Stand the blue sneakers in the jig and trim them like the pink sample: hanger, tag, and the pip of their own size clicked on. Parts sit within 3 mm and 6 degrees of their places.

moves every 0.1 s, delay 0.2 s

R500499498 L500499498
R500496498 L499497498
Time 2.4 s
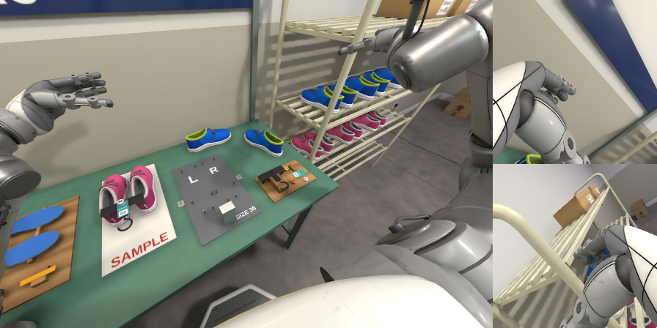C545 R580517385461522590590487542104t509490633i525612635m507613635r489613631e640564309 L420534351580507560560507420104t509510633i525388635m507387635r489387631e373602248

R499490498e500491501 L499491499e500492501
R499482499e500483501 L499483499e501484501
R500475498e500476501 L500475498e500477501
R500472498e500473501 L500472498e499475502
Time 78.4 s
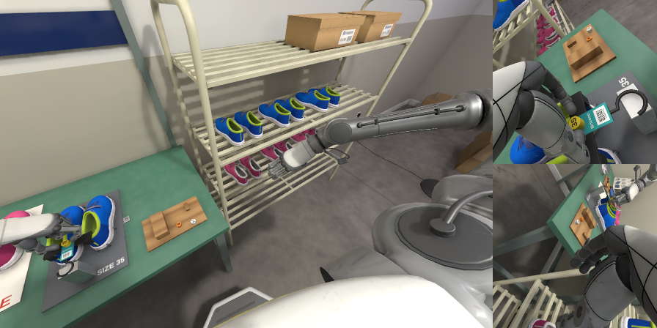C545 R539613358476590538415499448070t512508634i525594636m506594636r489594631e636524313 L370626297499600500423499437013t516470622i518428624m506453579r489456571e353536205

L500499499501470500500
L500499500501470500500
L502498500502470500500
L503498500502473500500
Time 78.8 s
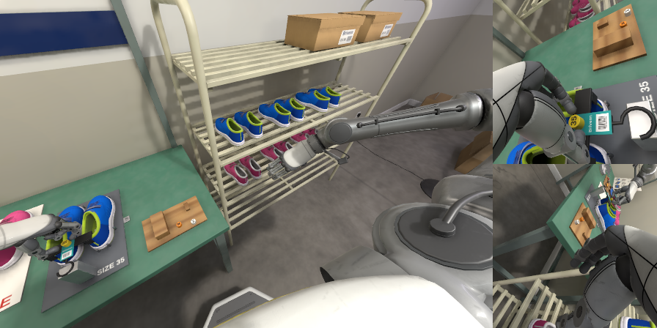C544 R539613359476590538415499448070t512508634i525594636m506594636r489594631e635524314 L370626297499600499458499409013t516470622i518428624m507453580r489456571e354532198

L503493504502483500500
L501489509501493500500
L501492513
L501500513500500499500
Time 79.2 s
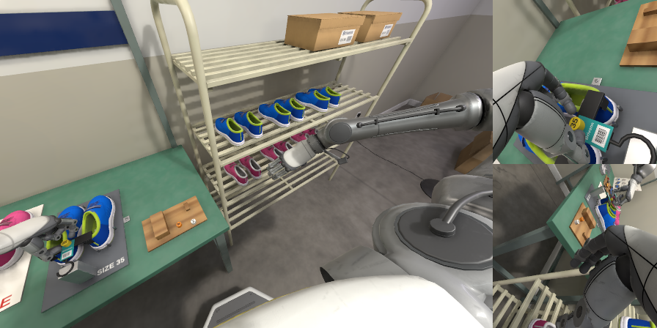C544 R539613359476590538415499448070t512508634i525594636m506594636r489594631e636524314 L370625297500600500486500401013t516470622i518428624m507453580r489456571e355534195

L501505508
L499507502500500500500
L499508499
L499509499
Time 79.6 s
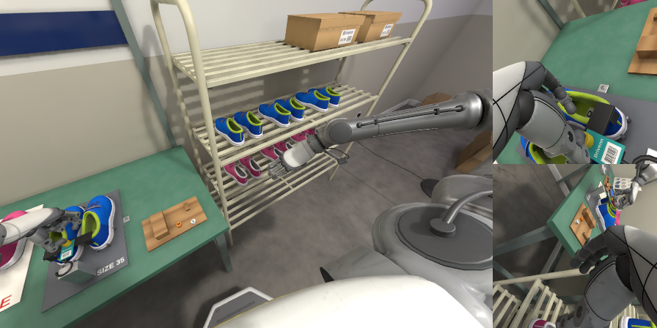C545 R539613359476590538415499448070t512508634i525594636m506594636r489594631e635524314 L370624302501600500488500401013t516470622i518428624m507453580r489456571e354536198

L498511500t500501502
L498513500
L497515500t499502504
L497516499t499503504
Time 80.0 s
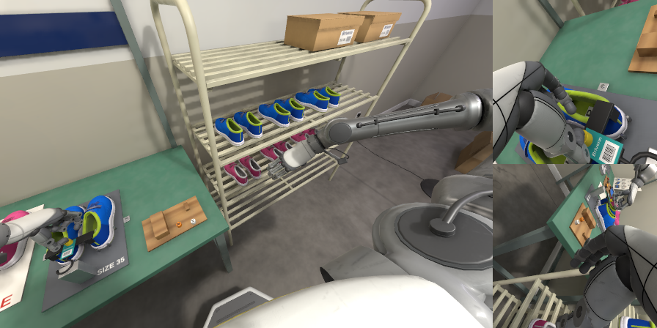C544 R539613359476589538415499448070t512508634i525594636m506594636r489594631e635525314 L370626303500600500488500401012t517469620i518428624m507453580r489456571e353538200

hold
L498514498t499505505
Lt499506506
hold
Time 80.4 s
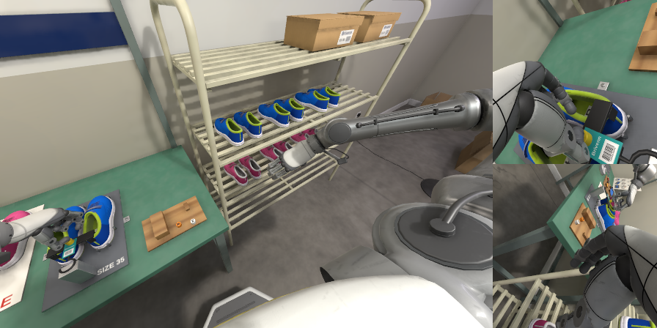C544 R539613359476589538415499448070t512508634i525594636m506594636r489594631e634525315 L369627304500600499487499401010t517467619i518428624m507453580r489456571e352539201

Lt499507506
L498512497t498507507
L498507497
L499501497t498509507
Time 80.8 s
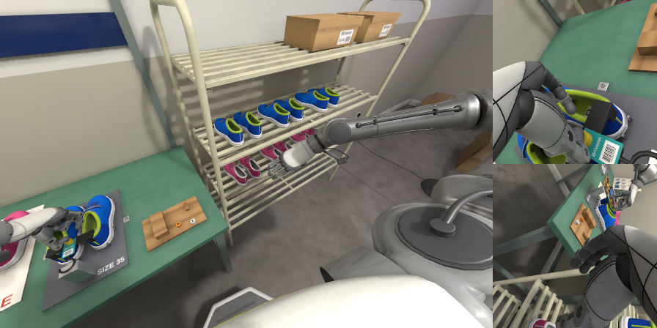C544 R539613359476589538415499448070t512508634i525594636m506594636r489594631e634525315 L369626304500600499487499401011t517468619i518428624m507453580r489456571e352539201

L500497497
L500494496t498510504
L500492495t499507503i500502500
L500493491t499508501i500499500
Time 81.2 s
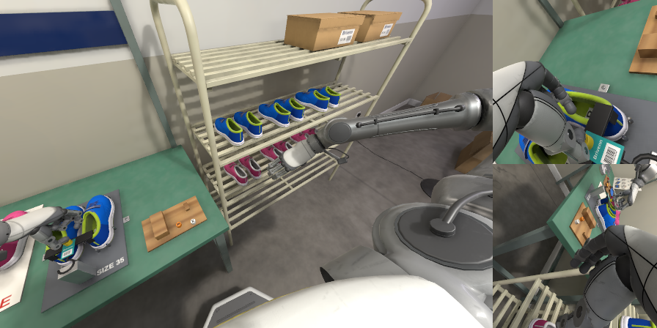C545 R539613359476590538415499448070t512508634i525594636m506594636r489594631e635524314 L370625303500600499488499401011t516468624i518428624m507453580r489456571e353537200

L500495487t500503499
L500497485t501497497
L500497486t501495497
L500498491t501495497
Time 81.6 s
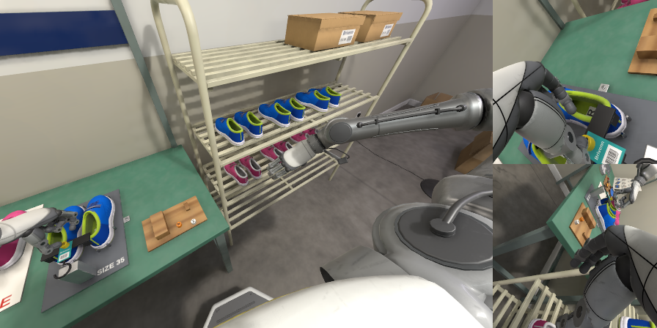C544 R539613358476590538415499448070t512508634i525594636m506594636r489594631e636524314 L370622300500600500488500401021t515477626i518428624m507453580r489456571e355534197

L500499496
hold
hold
L499504497
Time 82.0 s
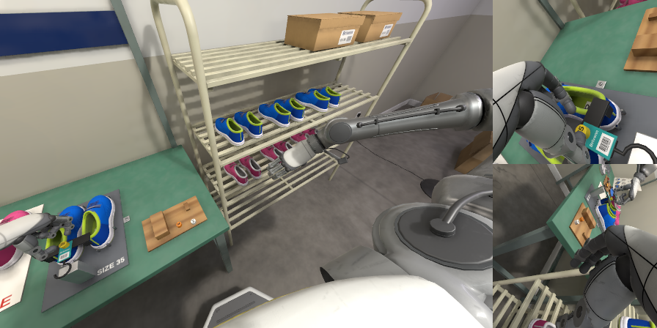C544 R539613359476590538415499448070t512508634i525594636m506594636r489594631e635524314 L370622297500600500488500401015t516471622i518427624m507453580r489456571e356531194

L498508494
L498511495
L499510497
L500506499
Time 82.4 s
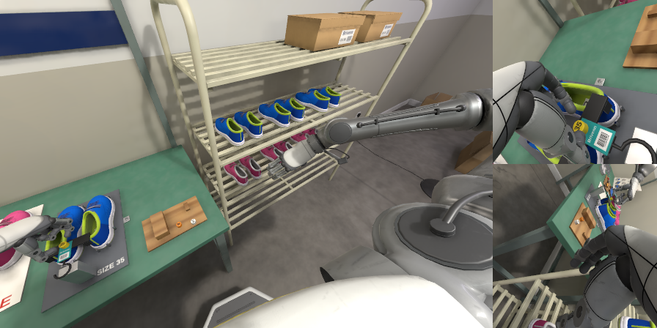C544 R539613359476590538415499448070t512508634i525594636m506594636r489594631e635524314 L369624296500600500488500401015t516471622i518427624m507453580r489456571e356531194

hold
L501500499
Lt500499500i500502500
Lt501495500i501505500
Li501505500
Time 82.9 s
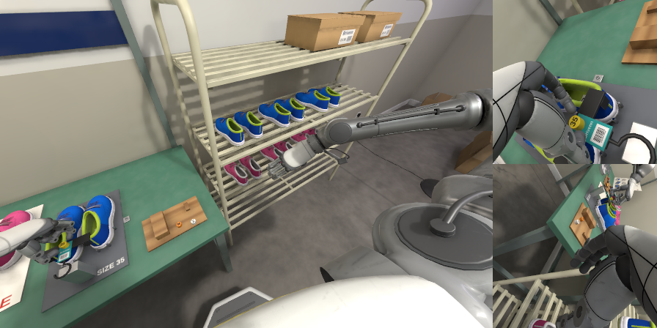C544 R539613359476590538415499448070t512508634i525594636m506594636r489594631e635524314 L369626295500600500488500401015t516471622i518427624m507453580r489456571e355533194

Lt501495500i500505500
Lt501495500i500505500
Lt501495500i500506500
Lt500499500i500502499
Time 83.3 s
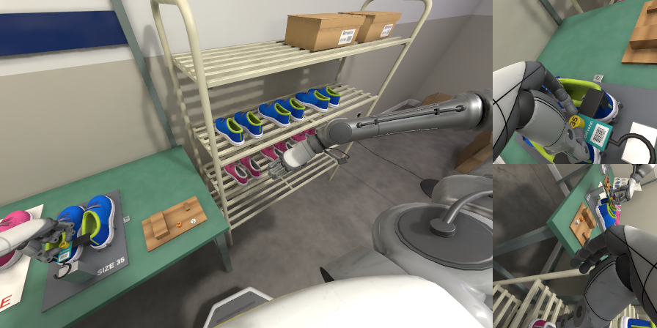C544 R539613359476590538415499448070t512508634i525594636m506594636r489594631e636524314 L369626295500600500488500401006t517465622i518434624m507453580r489456571e355533194

Lt500497498i501504497m500500499r500500499
Lt500494498i501507496m500500496r500500497
Lt500493498
Lt500493498m500500496r500500497
Lt500494498m500500497r500500497
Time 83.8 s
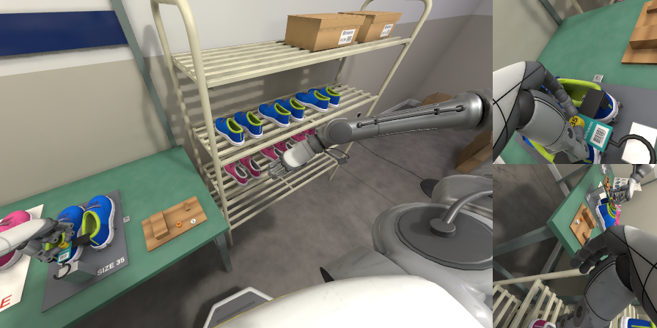C544 R539613359476590538415499448070t512508634i525594636m506594636r489594631e635524314 L369626295500600500488500401004t517465622i519435623m507453578r489456570e355533194

Lt500494498m500500497r500500497
Lt500494498m500500497r500500497
hold
Lt500494498m500500497r500499497
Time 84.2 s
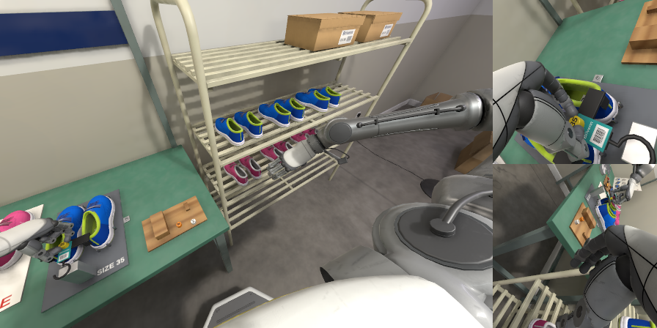C544 R539613359476590538415499448070t512508634i525594636m506594636r489594631e635524314 L369626295500600500488500401004t517464622i518435623m507453574r489456566e355533194

L501497499
L501495499t500494499m500499497r500499498
hold
L500498500t500494498m500499498r500499499
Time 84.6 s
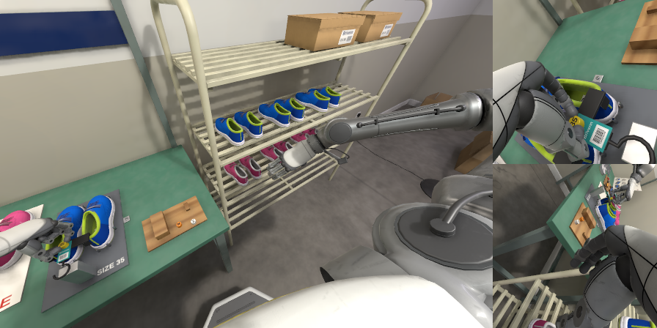C544 R539613359476590538415499448070t512508634i525594636m506594636r489594631e636524314 L369626295500600500488500401004t517464622i519435623m507453570r489455562e355533194

hold
hold
L503499500500498500500
L506500500500496500500
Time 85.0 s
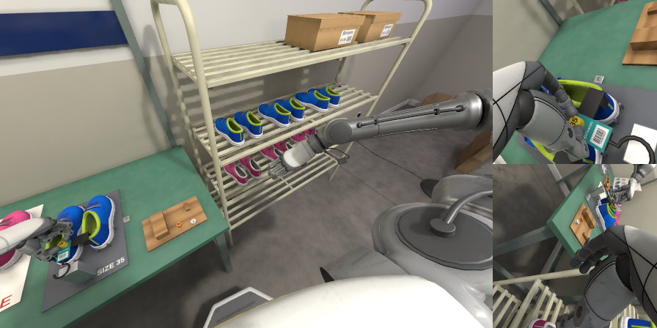C544 R539613359476590538415499448070t512508634i525594636m506594636r489594631e636524314 L369625296500600500488500401005t517464622i519435623m507452568r489454561e355532194

L506501500500496500500
L504502500t500495499i501505499r500499499
L502501500500499500500t500498500i500502500r500499500
Lt500501500i500500499r500501500
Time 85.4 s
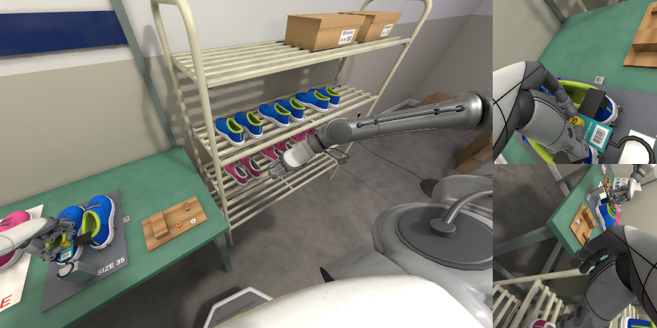C544 R539613359476590538415499448070t512508634i525594636m506594636r489594631e635524314 L371626296501600500492500400005t517464622i518435623m507452568r489454561e355534194

Li500500499r500501501
Lt500501499i500499499
L500500498i500499500
Lt500503500i500497500
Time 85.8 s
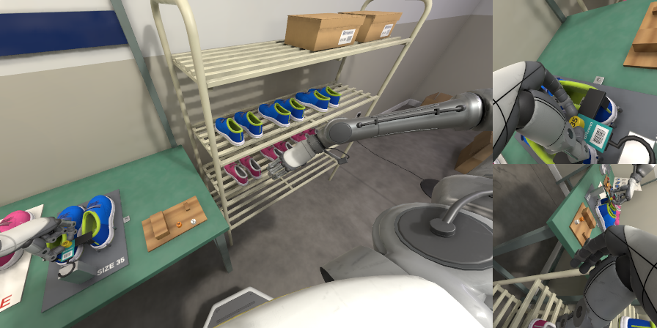C544 R539613359476590538415499448070t512508634i525594636m506594636r489594631e636524314 L371626296501600500493500400007t517466622i518434624m507452568r489455561e355534194

Lt499504500i499495500m500501504r500501503
Lm500501506r500501506
Lm500500506r500502507
Lm500500507r500501506
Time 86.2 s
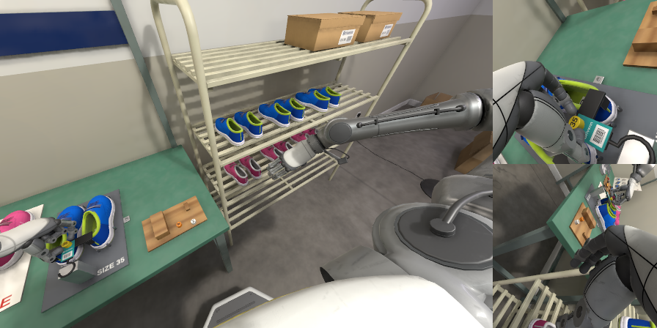C544 R539613359476590538415499448070t512508634i525594636m506594636r489594631e635524314 L371626296501600500493500400012t517469622i518429623m507453570r489455563e355534194

Lm500500506
Lr500500502
Lm499500502
Lr500500501
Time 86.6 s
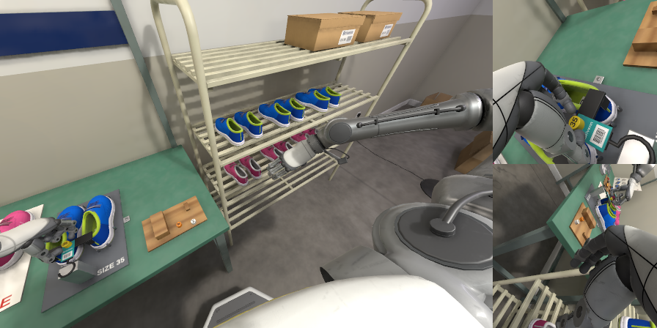C544 R539613359476590538415499448070t512508634i525594636m506594636r489594631e635524314 L371626296501600500493500400013t516470622i518428623m507453578r489457570e355534194

L501497499m500500501
L501490499
L499481499t500503500i500498500
L492474496501504500500t499506500i499495500
L483472493502509499500t499509501i499492500
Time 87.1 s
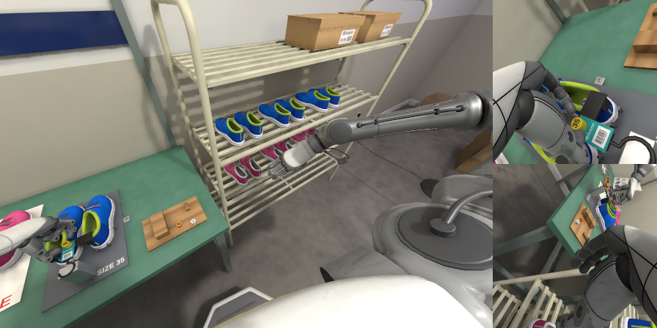C544 R539613359476590538415499448070t512508634i525594636m506594636r489594631e636524314 L371624296500600500493500400014t516470622i518428624m507453580r489457571e356533194

L475477491502512499500t498510502i499490501
L471483490502513499500t498511505i499489505
L468485489503515499500t498508505i500492505
L466484487503517498500t499506504
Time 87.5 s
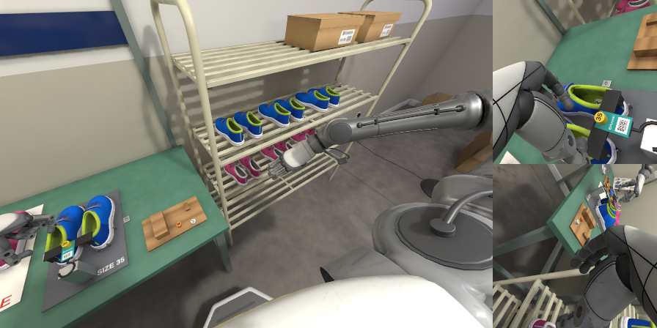C544 R539613359476590538415499448070t512508634i525594636m506594636r489594631e635524314 L361613293502600502478503403032t514483625i516415626m507453580r489457571e359522190

L465482487503518498500t499504502i500499501
L465481487504518498500t500502501
L465482488504518498500t500499500
L466484488503518498500
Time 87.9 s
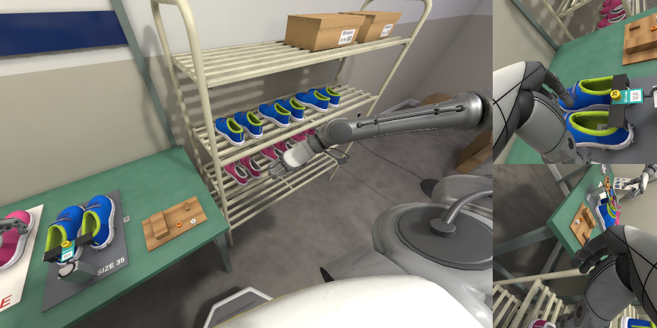C544 R539613359476590538415499448070t512508634i525594636m506594636r489594631e636524314 L348607289504600507458508410040t513489629i516411629m507453580r489457571e359521190

L471487489502515499500t500499499
L480491491501510499500
L489495494500506499500
L496498497
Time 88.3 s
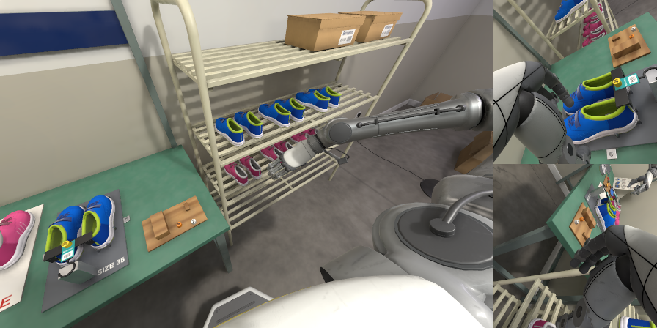C544 R539613359476590538415499448070t512508634i525594636m506594636r489594631e636524314 L335601285508599511439514422039t513487628i516411629m507453580r489457571e358524193

hold
L501499499
hold
hold
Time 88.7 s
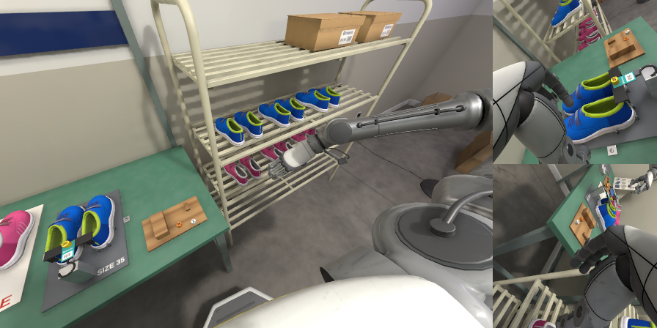C544 R539613359476590538415499448070t512508634i525594636m506594636r489594631e636524314 L333600284509599511436514424039t513487628i516411629m507453580r489457571e357525195

hold
hold
hold
hold
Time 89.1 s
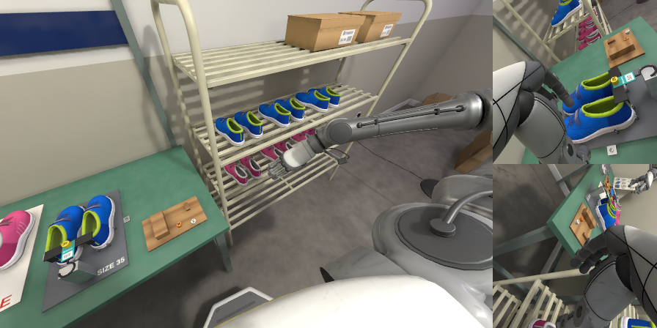C544 R539613359476590538415499448070t512508634i525594636m506594636r489594631e636524314 L333600284509599510436514424039t513487628i516411629m507453580r489457571e357525195

hold
hold
hold
hold
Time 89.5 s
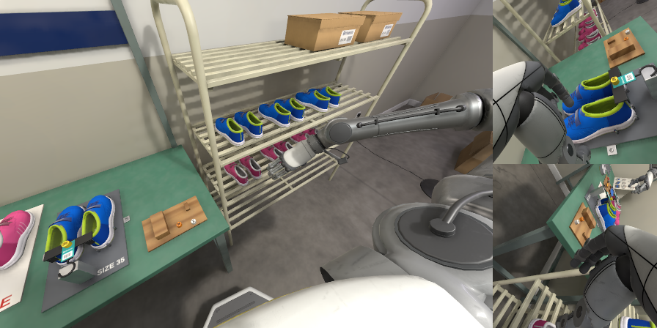C544 R539613359476590538415499448070t512508634i525594636m506594636r489594631e636524314 L333600284509599510436514424039t513487628i516411629m507453580r489457571e357525195

done
